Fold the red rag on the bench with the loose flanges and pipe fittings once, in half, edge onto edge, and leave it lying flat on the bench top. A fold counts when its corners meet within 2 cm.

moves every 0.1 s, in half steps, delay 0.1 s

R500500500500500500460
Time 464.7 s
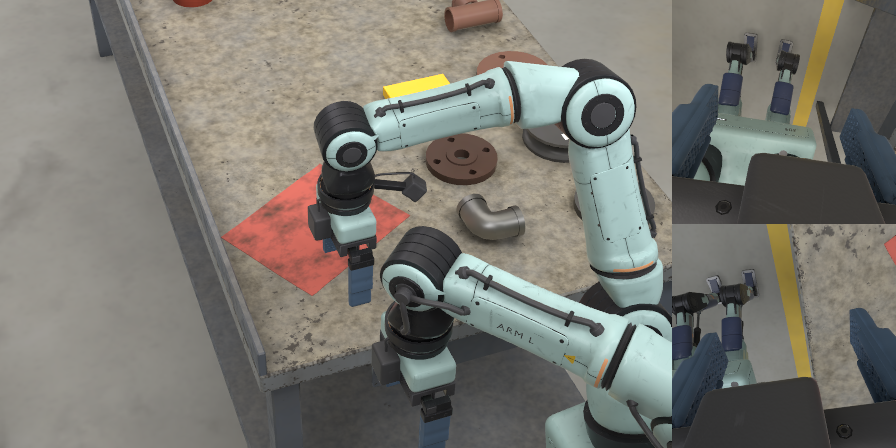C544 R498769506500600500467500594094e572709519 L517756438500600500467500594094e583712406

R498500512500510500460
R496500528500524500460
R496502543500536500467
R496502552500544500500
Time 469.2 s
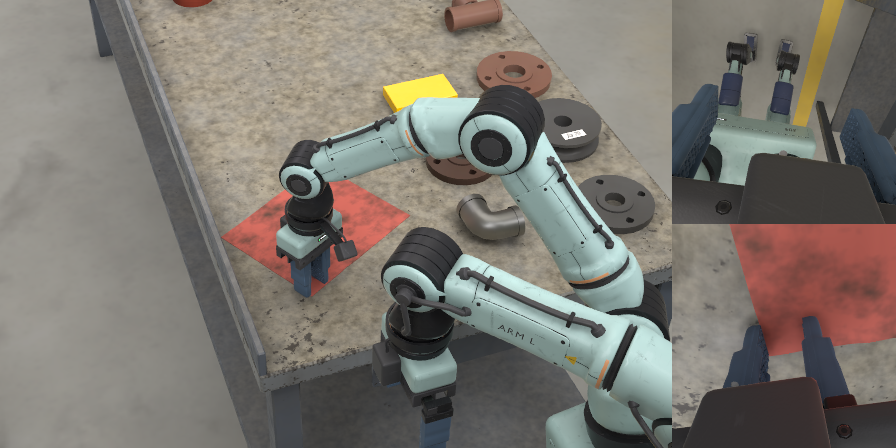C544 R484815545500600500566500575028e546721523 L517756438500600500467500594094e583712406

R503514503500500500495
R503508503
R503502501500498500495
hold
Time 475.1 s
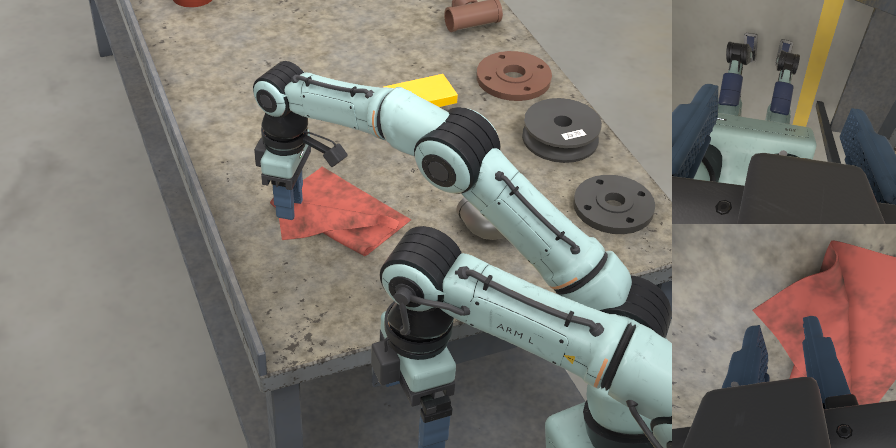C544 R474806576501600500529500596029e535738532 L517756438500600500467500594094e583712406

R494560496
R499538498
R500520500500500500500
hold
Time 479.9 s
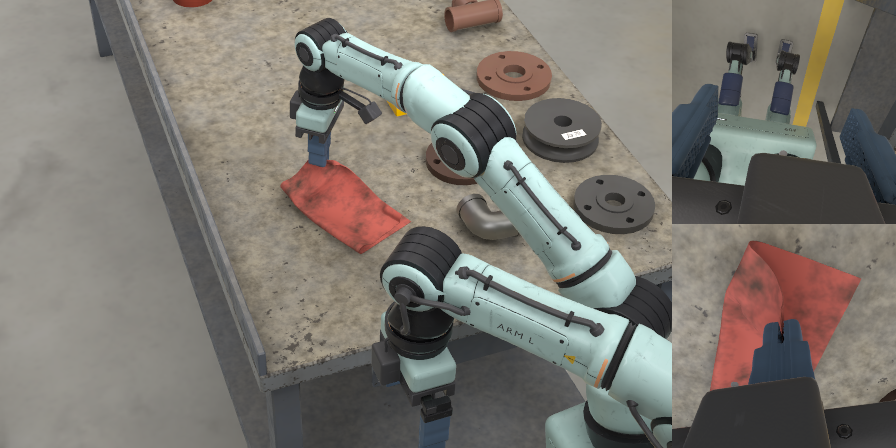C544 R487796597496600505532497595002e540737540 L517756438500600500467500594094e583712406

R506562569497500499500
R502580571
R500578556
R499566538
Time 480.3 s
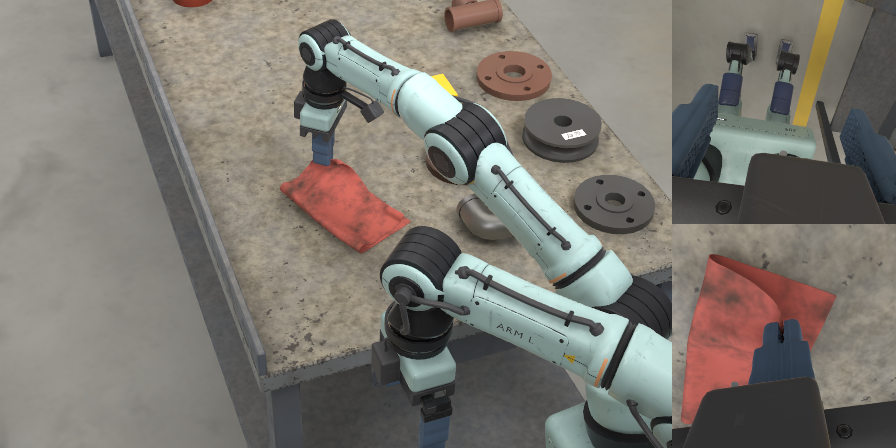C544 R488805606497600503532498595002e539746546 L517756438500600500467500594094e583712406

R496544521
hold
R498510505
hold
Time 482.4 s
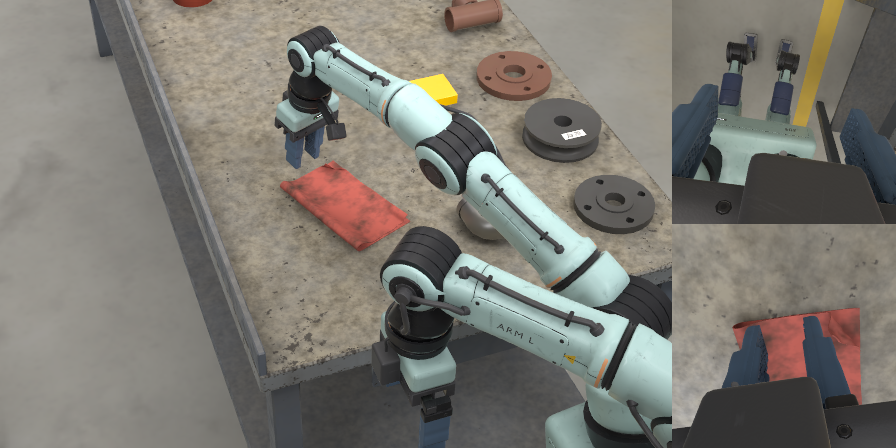C544 R479804608489599511575501566029e536751546 L517756438500600500467500594094e583712406

hold
R512518497496500495470
R522534495492500492500
R525548494491500489500
R522548495491500489500
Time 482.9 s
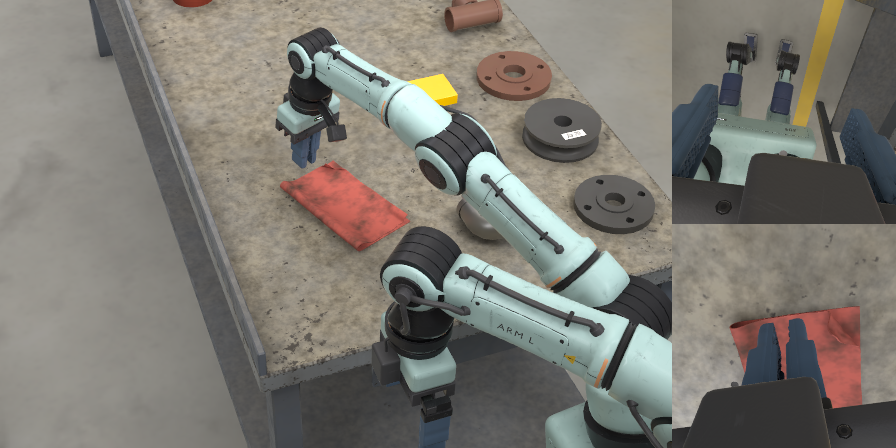C544 R480806608491599510575501566000e536751546 L517756438500600500467500594094e583712406

R523536503
R526520515496500495500
R529504522
R530496524
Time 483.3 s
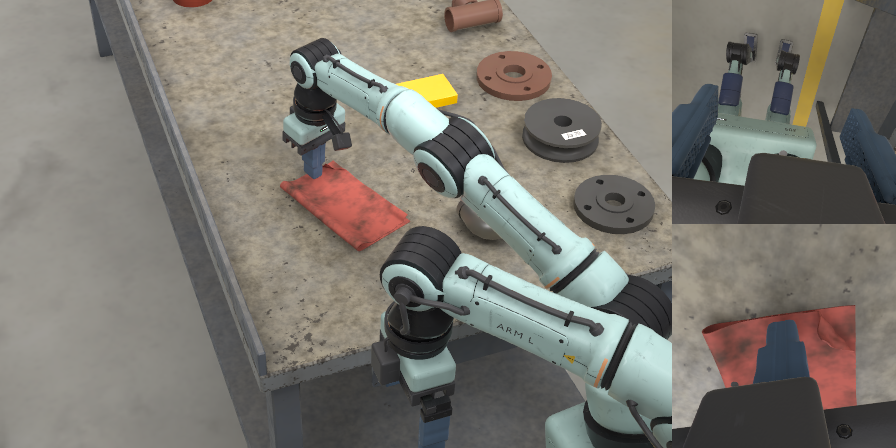C544 R484813608495600506575500566000e536754548 L517756438500600500467500594094e583712406

R530494524
R527498523
R524506520
R519514518
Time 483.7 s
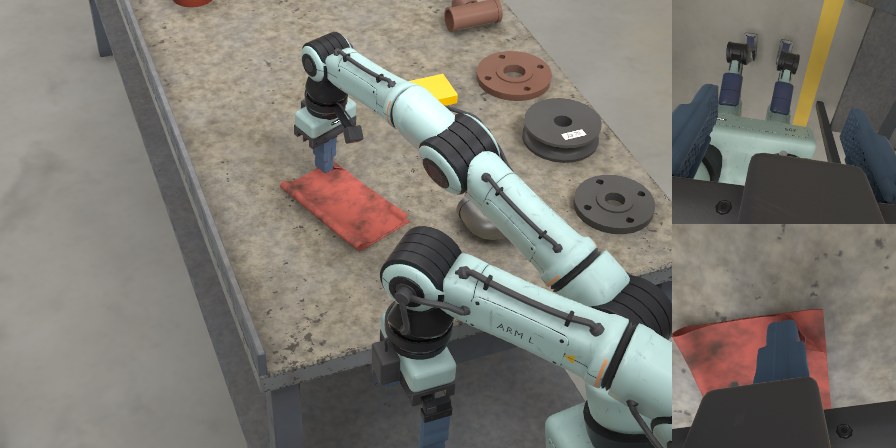C544 R489812612496600505575500566000e538754550 L517756438500600500467500594094e583712406

R512516512
R508516508
hold
R504502498
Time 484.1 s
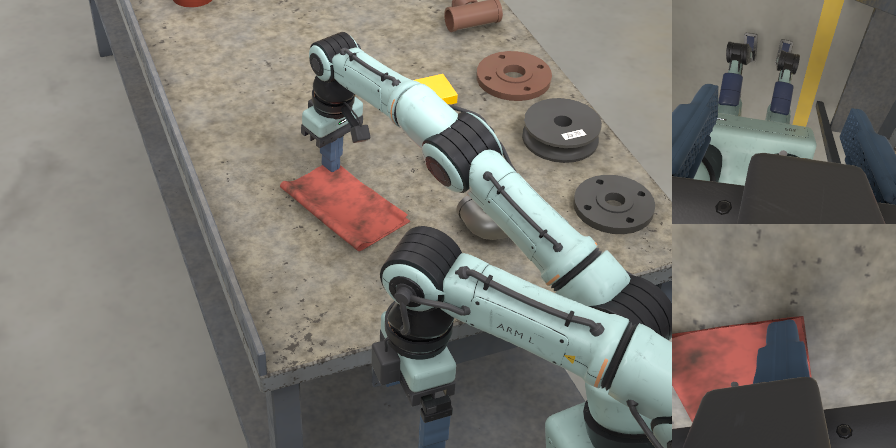C544 R491814614496600505575500566000e539754551 L517756438500600500467500594094e583712406

R508482483499500498500
R517462464
R528452434497500497500
R541454407
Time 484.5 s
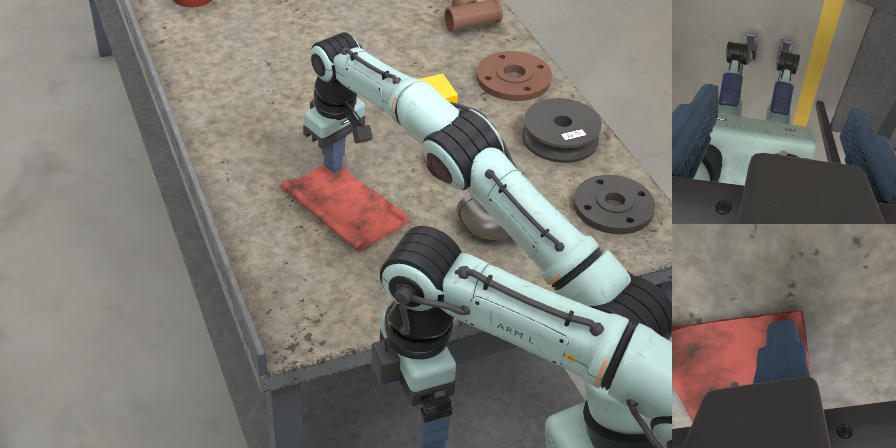C544 R492813612496600505575500566000e539750549 L517756438500600500467500594094e583712406

R553468384496500495500
R561482372496500495500
R567500365494500496500
R568514369494500496500
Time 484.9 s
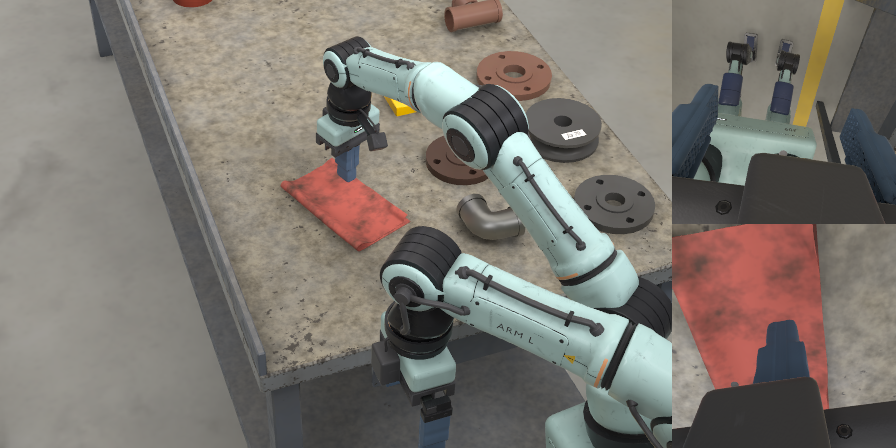C544 R499807597498600504575499566000e545730537 L517756438500600500467500594094e583712406

R562530389494500496500
R551542415
R541538454496498495500
R536526487
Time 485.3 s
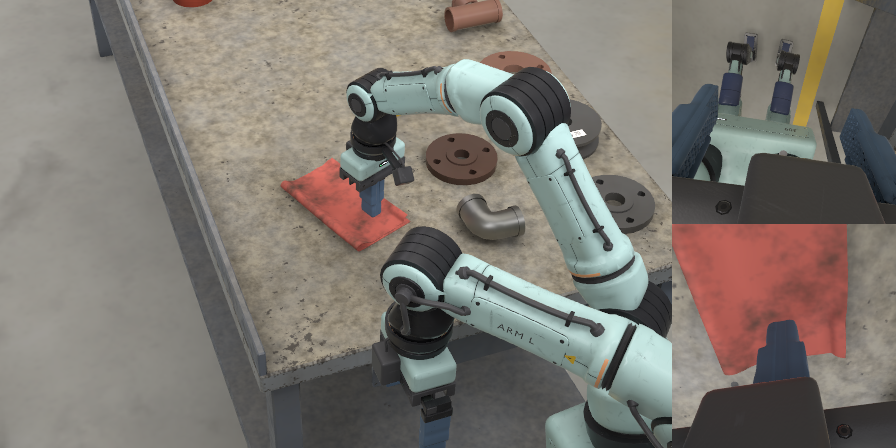C544 R509810579499600501575500566000e555719529 L517756438500600500467500594094e583712406

R533510512
R532496523
R530494524
R527498523
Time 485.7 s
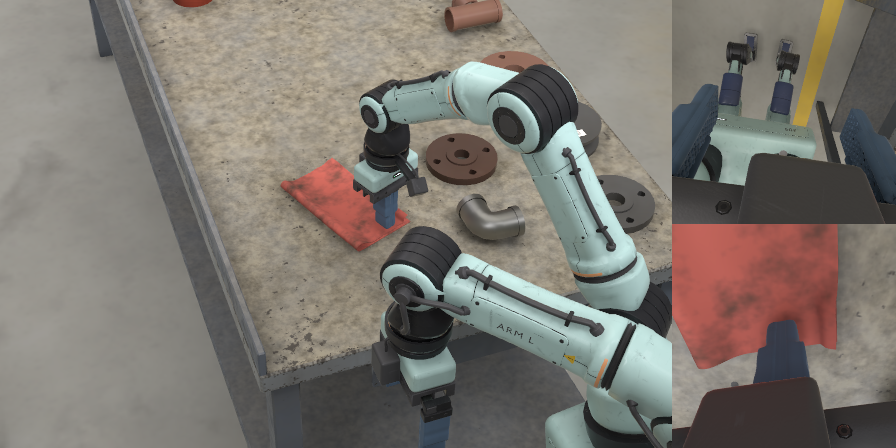C544 R514813578501600500575499566000e557718529 L517756438500600500467500594094e583712406

R524506520
R520512517
R514516513
R508516509
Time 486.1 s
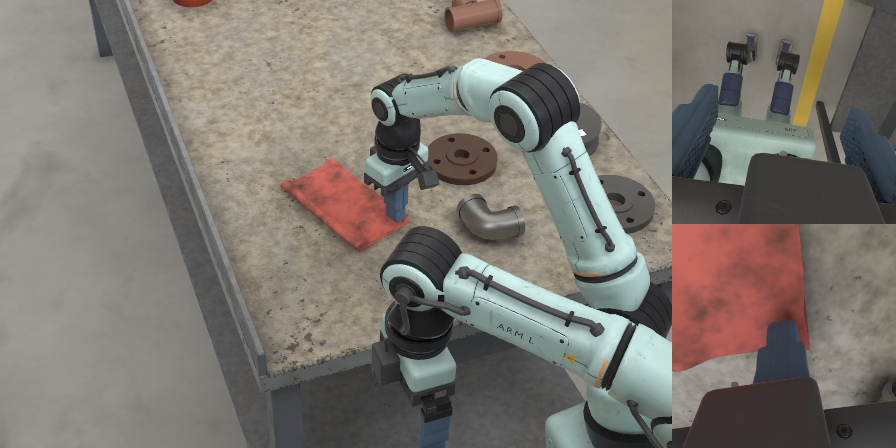C544 R518813581501600500575500566000e557718529 L517756438500600500467500594094e583712406

R504512505
R503506501
R503476501
R502444499
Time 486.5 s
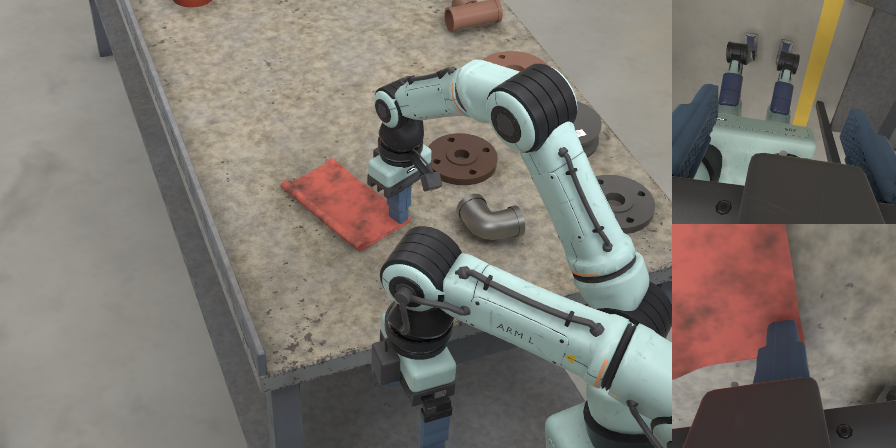C544 R519815582501600500575500566000e557718530 L517756438500600500467500594094e583712406

R500438500
hold
R500480500
hold
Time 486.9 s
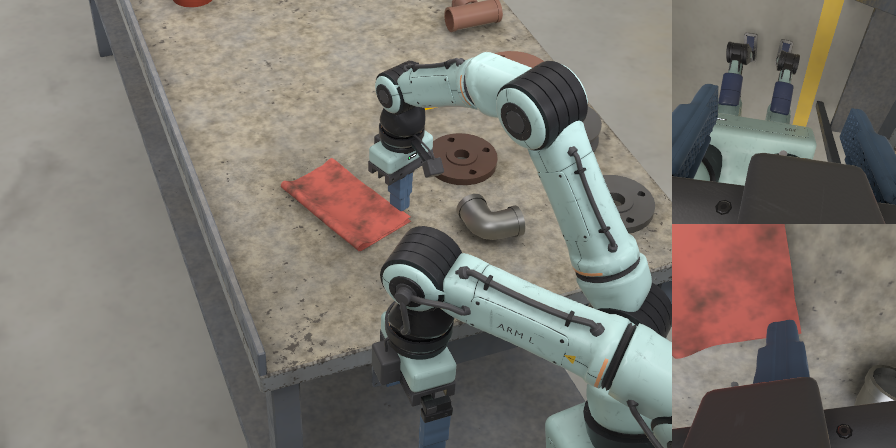C544 R519807582501600500575500566000e559716528 L517756438500600500467500594094e583712406

hold
hold
R499468498501500502540
R500436496500500500540
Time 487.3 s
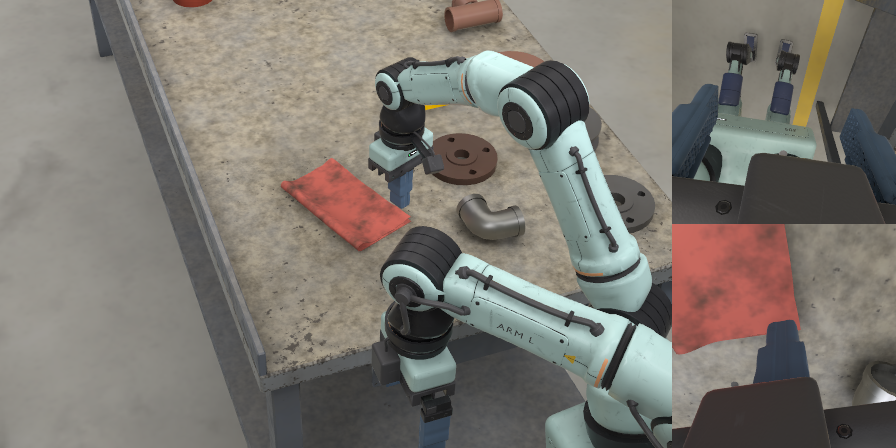C544 R519806582501600500575499566000e560716528 L517756438500600500467500594094e583712406

R500402489500500500540
R502386480500500500540
R505382472500500500540
R506388463500502500519
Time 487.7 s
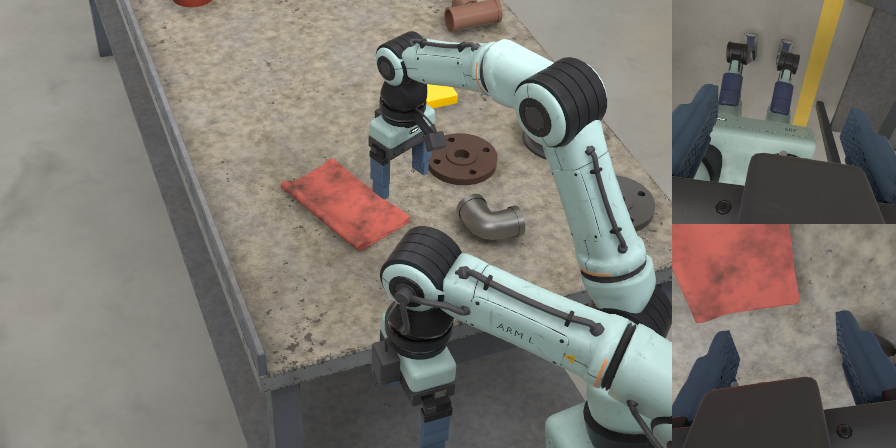C544 R519792580500600500575500566085e564713526 L517756438500600500467500594094e583712406

R507404460
R506424463
R504450472
hold
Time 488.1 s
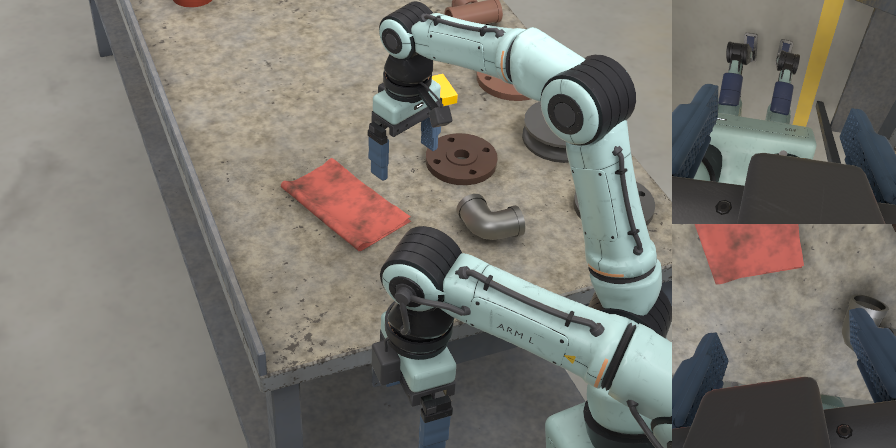C544 R520777575500600500575499566094e572709522 L517756438500600500467500594094e583712406

hold
hold
hold
hold
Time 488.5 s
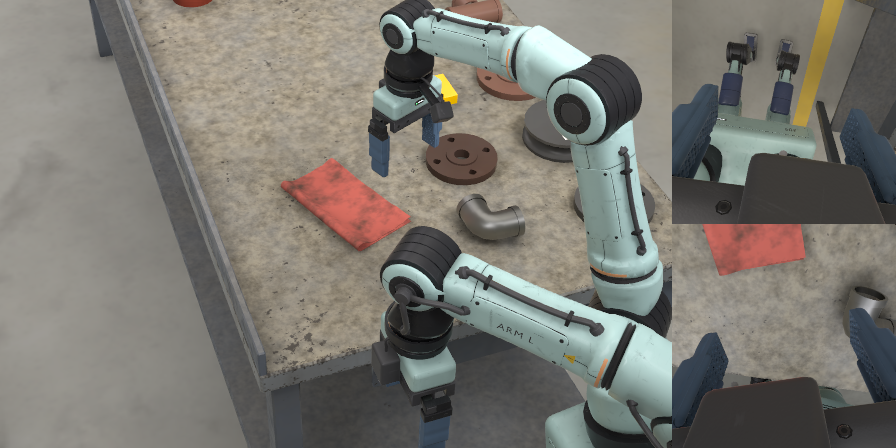C544 R520775573501600500575500566094e573709521 L517756438500600500467500594094e583712406

hold
hold
hold
hold
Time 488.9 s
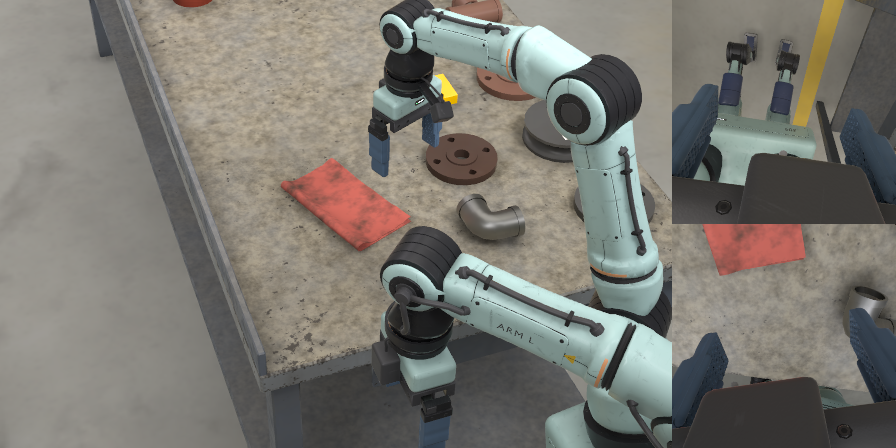C544 R520775573501600500575500566094e573709521 L517756438500600500467500594094e583712406

hold
hold
hold
hold
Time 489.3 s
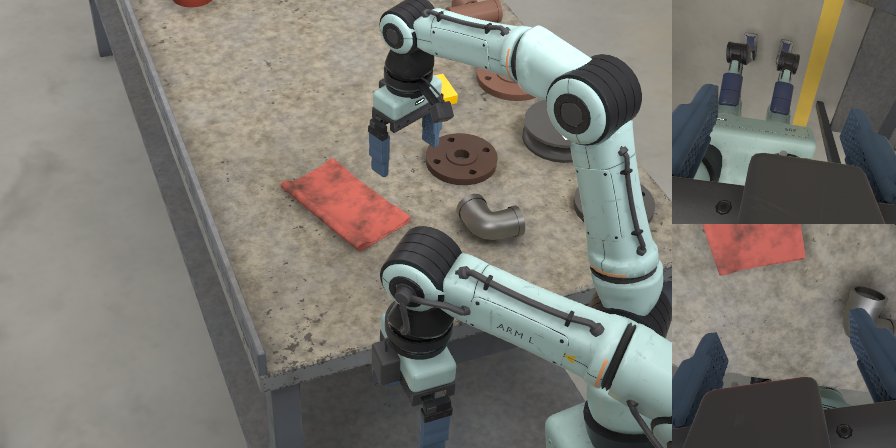C544 R520775573501600500575500566094e573709521 L517756438500600500467500594094e583712406

done
